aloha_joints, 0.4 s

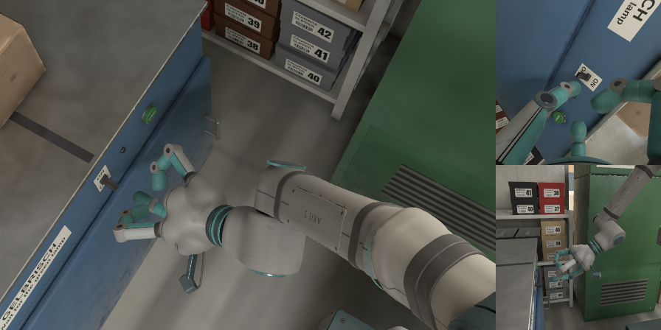R joints -64 6 84 56 128 28 -148, 170 630 706, 0 82 -57, -1 57 82, 22, tips 0 -6 182, 25 14 132, -25 14 132. Camera -30 365 1695, 32 13 -94, 49 -87 4
[-1.112, 0.103, 1.465, 0.977, 2.236, 0.482, -2.581, 0.12, 0.000, -0.006, 0.182, 0.025, 0.014, 0.132, -0.025, 0.014, 0.132]

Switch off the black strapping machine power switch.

[-1.069, -0.090, 1.519, 1.148, 2.215, 0.519, -2.599, 0.10, 0.000, -0.001, 0.180, 0.025, 0.014, 0.133, -0.025, 0.014, 0.133]
